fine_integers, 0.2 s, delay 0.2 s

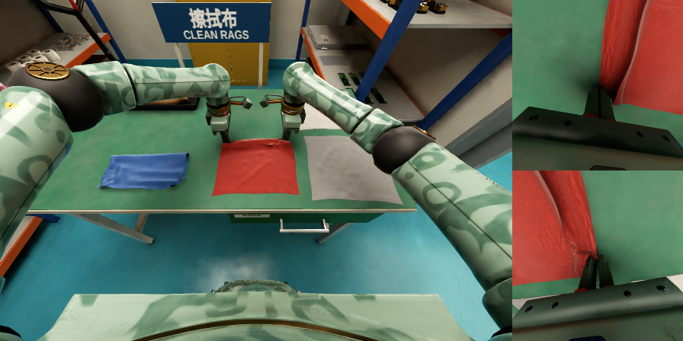R 621 -106 815, -2 1 -100, 100 -1 -2, 7. L 615 109 814, -1 0 -100, -100 0 1, 2. Base. Head 0 56. Camera 179 0 1263, 56 0 -83, 0 -100 0
62139,-10620,81478,-22130,-22000,93,724,61543,10861,81412,22176,-22079,-82,165,0,0,0,4,9794

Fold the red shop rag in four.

60093,-10694,85691,-22695,-22737,-904,0,59455,10976,85555,22769,-22656,1139,0,-2,-4,1,12,9793
